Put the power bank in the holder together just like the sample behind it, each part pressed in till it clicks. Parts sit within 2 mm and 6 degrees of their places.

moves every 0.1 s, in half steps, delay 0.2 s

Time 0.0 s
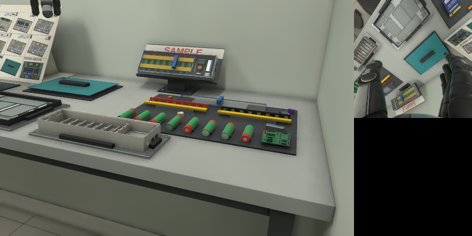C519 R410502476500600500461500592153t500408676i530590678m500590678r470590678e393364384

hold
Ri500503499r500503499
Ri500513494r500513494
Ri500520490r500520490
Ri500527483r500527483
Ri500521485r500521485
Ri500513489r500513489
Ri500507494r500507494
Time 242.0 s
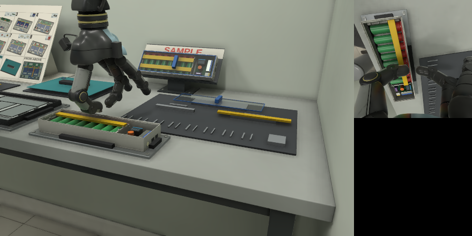C519 R462553418504600506558493581015t500479658i530623658m500517660r470623658e419383375

R606490516498602502500
R606494518500600502500
R608496516500600502500
R606498518500600502500
R606502516500602500500
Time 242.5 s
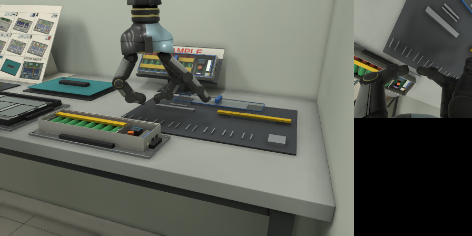C519 R489551422503600501600497507016t500479658i530625657m500518660r470624657e423390389

R606506518500602498500
R606508516500602498500
R606510518500600498500
R606512516500600498500
R606516516500600496500
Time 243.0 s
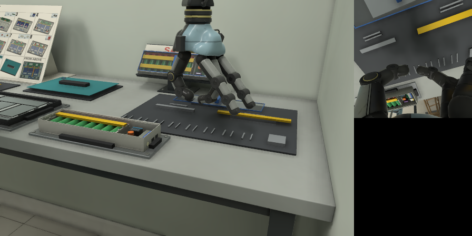C519 R515552426501600498568498427016t500479658i530625657m500518660r470624657e432405405

R604516516500598496500
R598516516500594498500
R578520513500576498500
R554524509500552498500
R528516503500526498500
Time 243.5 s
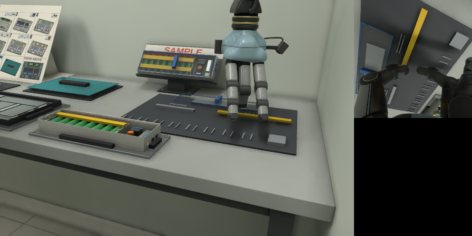C519 R541555431499600497488497401016t500479658i530625657m500518660r470624657e444426418

R512506500500510498500
hold
hold
hold
hold
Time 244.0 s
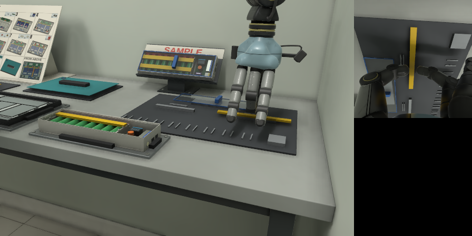C519 R549558432499600497464497407016t500479658i530625657m500518660r470624657e449434420

R498508502
R498516504498498500500
R498522502
R498520502
R498512498
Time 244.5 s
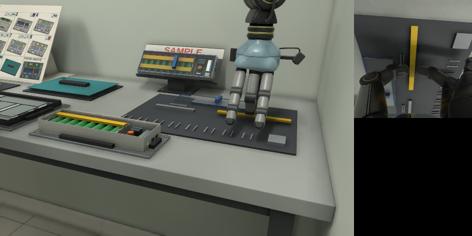C519 R548560432499600496465496406016t500479658i530625657m500518660r470624657e449435421

hold
hold
R500500500t500502500m500498500
Rt500505500m500495500
Rt500505500
Rt500504500m500495500
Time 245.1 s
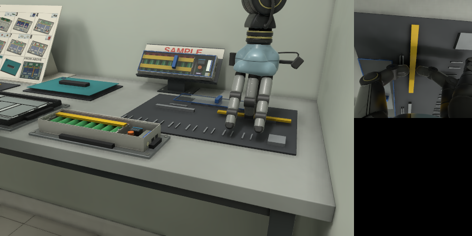C519 R548562432499600496465496406016t500479658i530625657m500518660r470624657e449436421

Rt500499500m500499500
Rt500500499i500497503m500497498r500498502
Ri500493506r500495504
Rt500502499r500494505
Ri500495504r500493506
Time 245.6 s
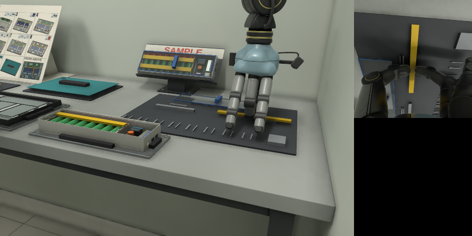C519 R548562432499600496465496406009t500482658i530625657m500514660r470624657e449436421

Ri500495504m500498500r500494505
Ri500495504r500493505
hold
R500496500t500502499r500496503
R500490500i500499501r500497502
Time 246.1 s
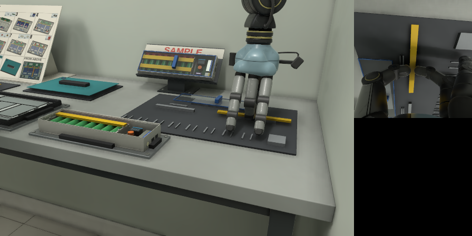C519 R548562432499600496465496406007t500483658i530615665m500513659r470613666e449436421

R490482496i500499501m500497499r500497502
R470478491i500499500
R438476483i500502499
R405476474r500499501e432432503
R383476468
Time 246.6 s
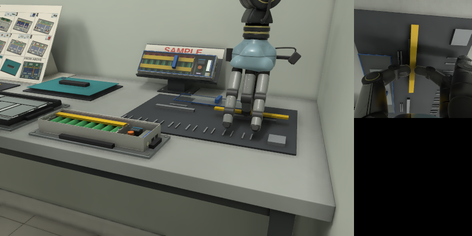C519 R545559431499600496465496406007t500483658i530611668m500513660r470609669e447433421

R375474464498500502500
R373476462496500502500
R371480462
R369484464
R371486464496500502500
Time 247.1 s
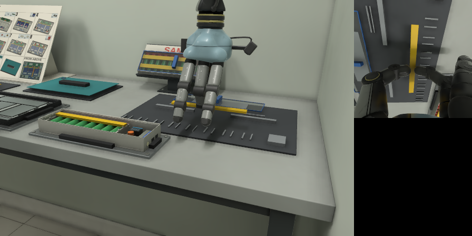C519 R515553423499600496465496406007t500483658i530614666m500513660r470608670e428414419

R371492462
R371496464496500504500
R371500462
R371504462
R371506464
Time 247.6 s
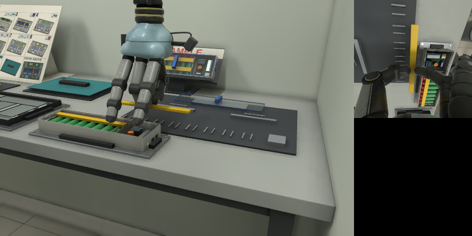C519 R483551413499600494465494406007t500483658i530614666m500513660r470608670e408398412

R373506464496500502500
R391510470
R422516477
R458516487
R484510494
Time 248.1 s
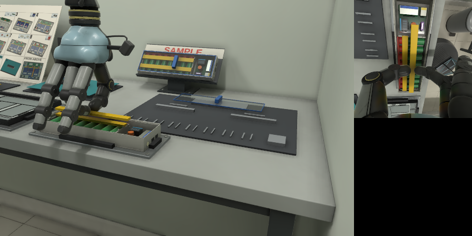C519 R455552405498600493465493406007t500483658i530614666m500513660r470608670e393387403

R494502500
hold
hold
hold
hold
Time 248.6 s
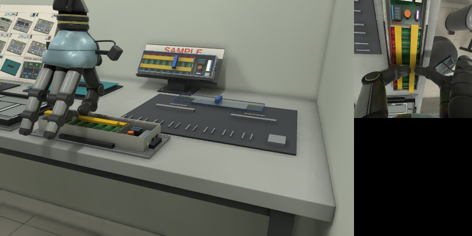C519 R449555404498600492465492407007t500483658i530614666m500513660r470608670e391387402

hold
R502504500496502504500
R502508500492502506500
R502512502492502506500
R500514502
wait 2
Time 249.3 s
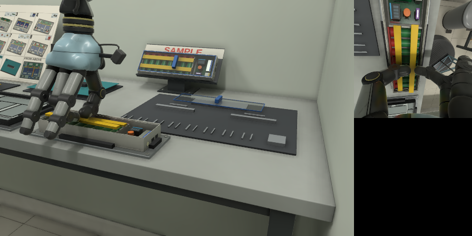C519 R450556404494599488465487407007t500483658i530614666m500513660r470608670e392389406

hold
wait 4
Ri500501499m500498499
Rt500500499i500501500m500499500
Rt500499500m500501500
Ri500501499
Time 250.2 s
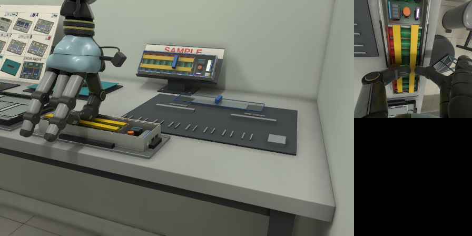C519 R450557404494599488465487407007t500483658i530613667m500513660r470608670e393390407

Rt500498500i500502499m500503500r500502499
Rt500495500i500506495m500506500r500509494
Rt500496500i500508494r500512491
hold
Rt500498501r500505496
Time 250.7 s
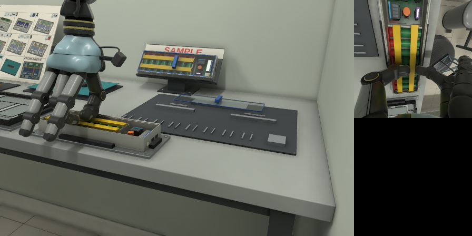C519 R450557404494599488465487407012t500481657i530616665m500516660r470612667e393390407

Rr500503497
R500496500i500501499r500504496
R502490500r500504497
R500488494
R496494484502500498500i500502499
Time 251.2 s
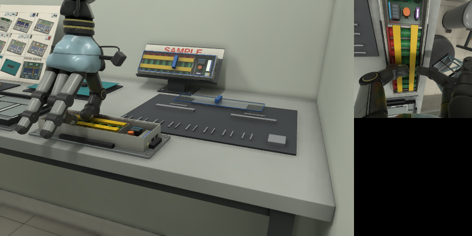C519 R450557404494599488465487407018t500478658i530622659m500519660r470618663e393390407

R494500478504500496500r500505496
R494500476506500496500i500501499r500505496
R494504482r500503497
R498512492t500501500i500502498
R500516500i500503497r500502498
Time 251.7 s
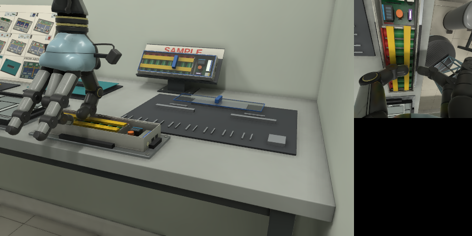C519 R449556400496600491464491407019t500478658i530623659m500519660r470624658e393387403

R502516504r500504496
R500518502t500499501
R500522502t500498502
R500522500t500496504i500504496
Rt500495506
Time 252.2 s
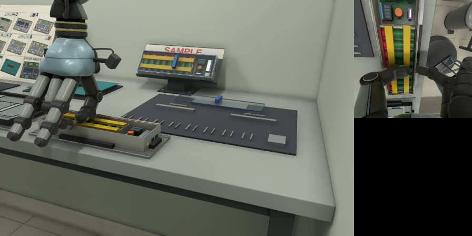C519 R449558400497600492464492407015t500482654i530622659m500519660r470622660e395388403

Rt500493508
Rt500492509
Rt500491510
Rt500494508i500503498r500503497
R500504494t500495506i500504496r500504496
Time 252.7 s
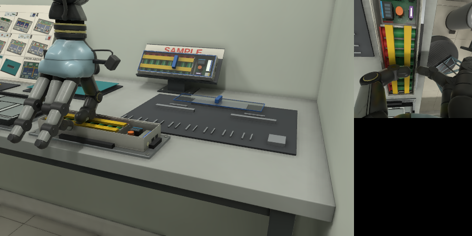C519 R449558401497600493464493407014t500482653i530622659m500519660r470622660e396388402

R502490492496498502500t500494507i500502498
R510478498496480500500t500493507
R520472510498456500500t500494506
R532478523500428500500t500499500
R541488531500408500500t500502497
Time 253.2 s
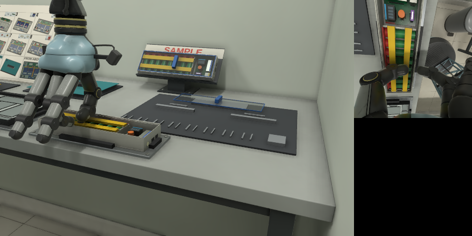C519 R449556400497600492469492405019t500478659i530625657m500519660r470621660e394387401

R547494535500396500500
R547492535502394500500t500502498
R547492533502396502500
R549492533502396502500
R547494535502396502500
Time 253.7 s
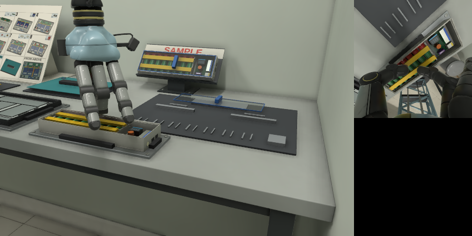C519 R460552408504600493553492415019t500478658i530625657m500519660r470621660e399385395

R547494533502396502500
R547494533502398502500
R547494533502400502500
R549496535502402502500
R551496535500402500500
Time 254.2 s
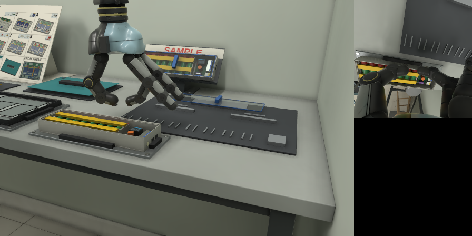C519 R472551417506600499599494490018t500478658i530625657m500519660r470621660e411385388

R555496537500400500500
R555496541500396502500
R561500543502396502500e568524479
R565502547502396500500
R567502549502396500500
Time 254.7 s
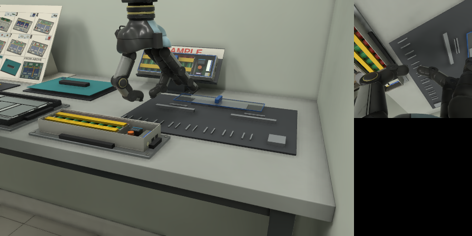C519 R485550427503600503571496571018t500478658i530625657m500519660r470621660e425388382

R573502551502396500500
R579506555504398500500
R583510560504400500500
R587512564504402502500
R593514570506406502500
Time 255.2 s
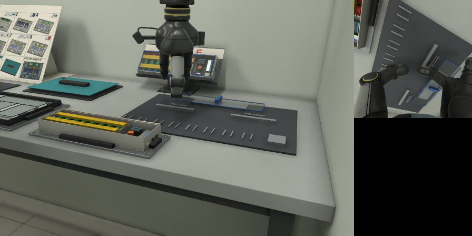C519 R503550440499600506488494599018t500478658i530625657m500519660r470621660e444398377

R595516570506410502500
R593516568506412502500
R583518562504420504500
R565522549504440502500
R543524531502460500500
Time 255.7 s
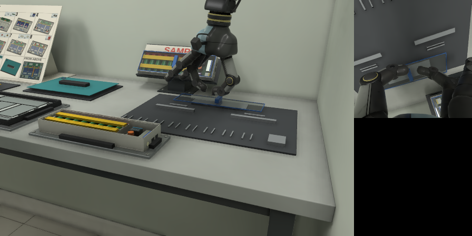C519 R526554457491599506420490559018t500478658i530625657m500519660r470621660e468420376

R518514516
hold
hold
R500498500500500500500
hold
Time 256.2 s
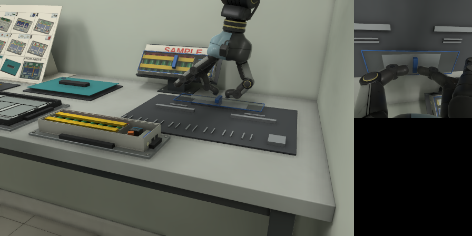C519 R533557463489599504408488538018t500478658i530625657m500519660r470621660e476435380

hold
hold
R492508502
R488516502500498500500
R488522502
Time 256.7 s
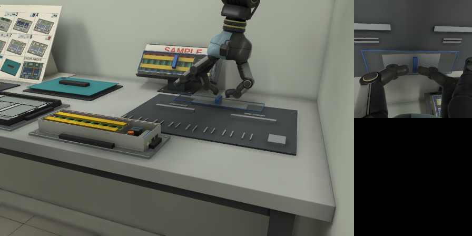C519 R533557463489599504408488538018t500478658i530625657m500519660r470621660e476435380

R496520500
R498514500
hold
hold
R500504500t500502501m500496500r500503497
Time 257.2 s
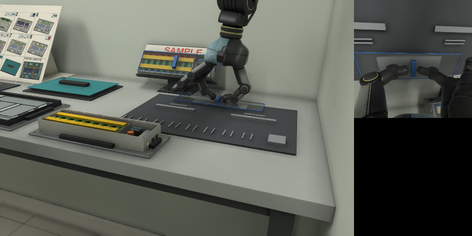C519 R532561463489599504408488538018t500479657i530625657m500519660r470621660e476436381

Rt500504501m500495500
R498506500m500495500
Rt500504500m500500499
Rt500503500
Rt500503500
Rt500503500
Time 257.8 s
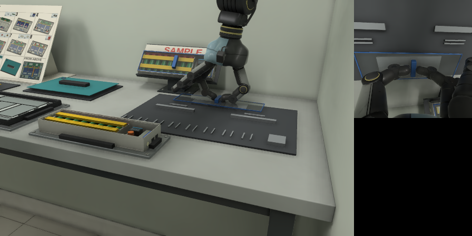C519 R531561463489599504408489537011t500482658i530625657m500516660r470620661e476436381

Rt500499500m500498499
Rt500500499i500495505m500495498r500501499
Ri500493506r500497502
R500502500i500493506r500496503
Ri500492506r500497503
Ri500492506r500499500
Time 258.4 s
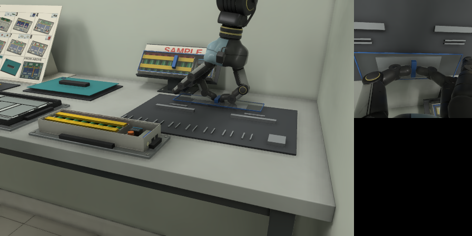C519 R531562463489599504408488537009t500484656i530620661m500516659r470616665e476436381

Ri500492505
Ri500493505r500497502
R500494500i500494504r500493505
R496486498i500495503
R482480486t500501500i500498501r500496502
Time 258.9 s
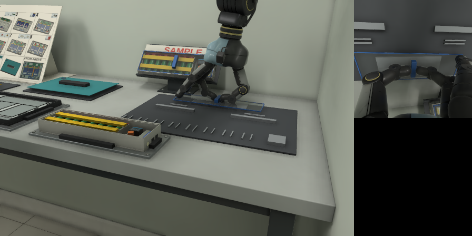C519 R531562463489599504408488537009t500484656i530609669m500516659r470611668e476436381

R461476469i500498501
R435472445
R413472426i500498501m500497499r500497501
R396474416500498500500
R394476414
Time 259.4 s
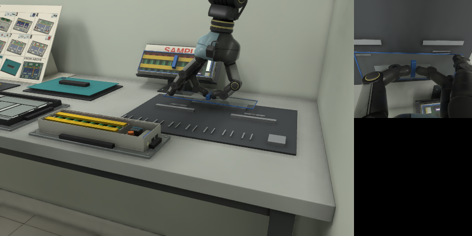C519 R524557458489599504408489538009t500484657i530605672m500516659r470606671e473427376

R392478416500498502500
R392482414
R392488414
R394492414498498502500
R394498414
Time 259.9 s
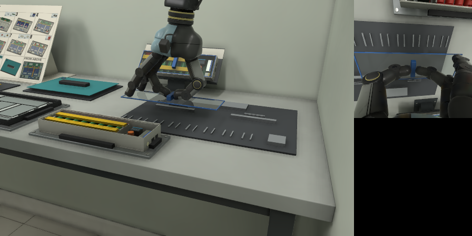C519 R496552434490599505408489537009t500484657i530603672m500516659r470602672e458405361

R394502414500498502500
R394506414
R398506418
R421512437498498502500
R447516457
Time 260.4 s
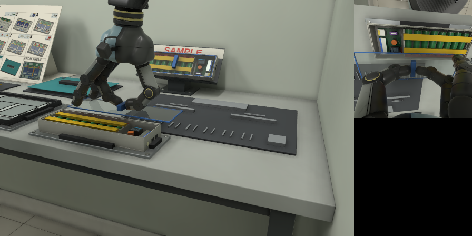C519 R469552413490599505407489535009t500484657i530603672m500516659r470602672e443391351

R476514480
hold
hold
hold
hold
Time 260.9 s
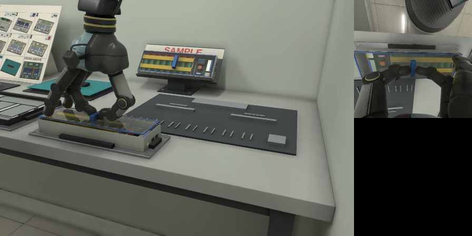C519 R460554405490599504407489535009t500484657i530603672m500516659r470602672e438387349

hold
hold
R498502500
R498504500
R498504500
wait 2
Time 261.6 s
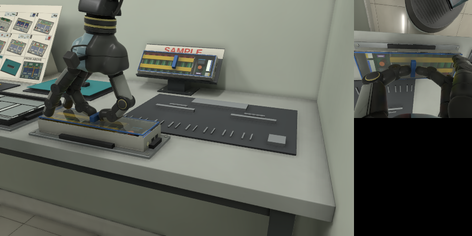C519 R460555405490599504407489535009t500484657i530603672m500516659r470602672e438387349

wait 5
R500502502
R500506502500500498500
R500512500
R500514500t500502500i500499500
R500516500r500499501
R498516500i500498501
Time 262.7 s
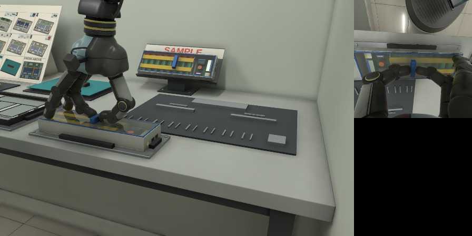C519 R460556405490599504407490535009t500484657i530604672m500516659r470603672e439388350

Rt500501501m500496499
R498514500
hold
hold
R498504500t500500501i500499501m500498500r500499501
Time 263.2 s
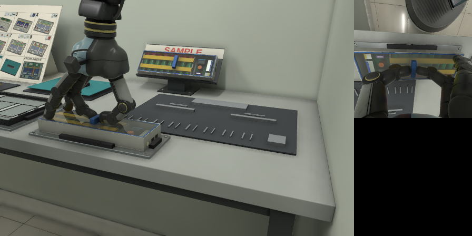C519 R460557405490599504407489535008t500485655i530605671m500516659r470604672e440388350

R498492500t500500501i500499500m500499500r500499500
R498474500t500499500i500500499m500501500r500500499
R496454500i500501500r500501500
R492434496498500496500t500499499m500502500r500501500
R488424490498500494500t500494500i500509495m500505500r500510494
R484416488496500492500t500490501i500513491m500508500r500514490
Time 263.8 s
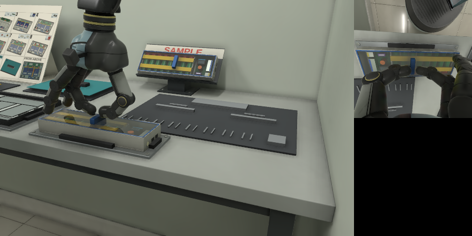C519 R459552405490599504407490535010t500484656i530605671m500517659r470604672e435386348

R480414484496500492500t500487502i500513491m500511501r500516489
R480418486496500492500t500487502i500511491m500512500r500511491
R482426486496500494500t500487503i500507494m500512503r500507495
R486446490498500496500t500490504m500508503
R490464492498500496500t500493503r500504496
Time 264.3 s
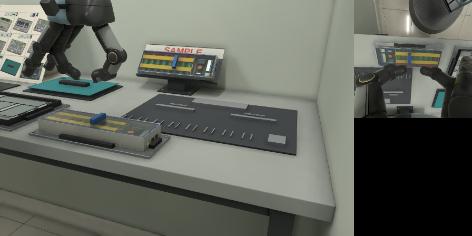C519 R456532402497600501406497535034t500472657i530620661m500528660r470622660e409374345

R494482496i500501499r500502498
Ri500501499
hold
hold
hold
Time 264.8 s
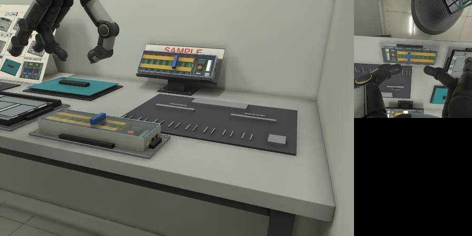C519 R453523401501600500406501535051t500462661i530624657m500536663r470624657e395371345

hold
hold
hold
hold
hold
